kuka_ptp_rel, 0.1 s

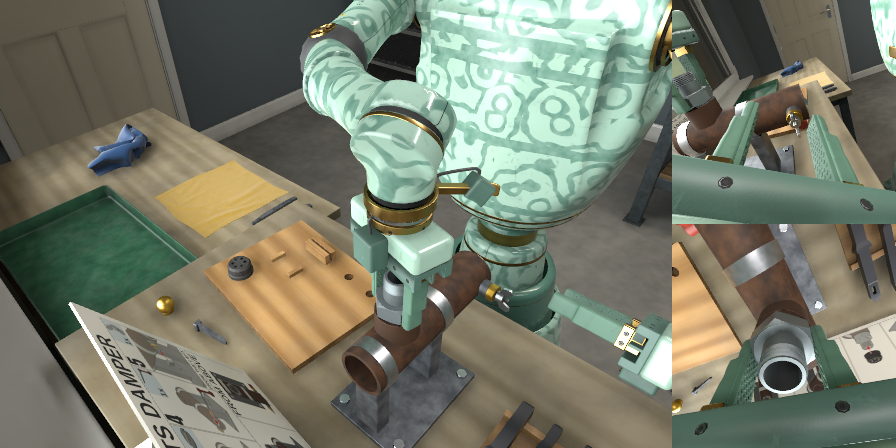R joints 91 -13 -75 49 116 -122 -61, 534 87 200, 1 -1 -100, 30 95 0, 48. L joints 12 38 0 95 164 -109 100, 393 229 175, -5 -100 0, -83 4 -55, 47. Torso joints 320. Base. Camera 846 306 609, -56 -55 -62, -67 74 -5

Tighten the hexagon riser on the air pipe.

R: PTP_REL {A1 0.65, A2 0.31, A3 -1.49, A4 0.40, A5 0.74, A6 1.33, A7 12.00}
R: GRIP(37.5)
L: PTP_REL {A1 0.04, A2 0.01, A3 -0.02, A4 -0.08, A5 0.04, A6 -0.04, A7 -0.01}
L: GRIP(47.2)
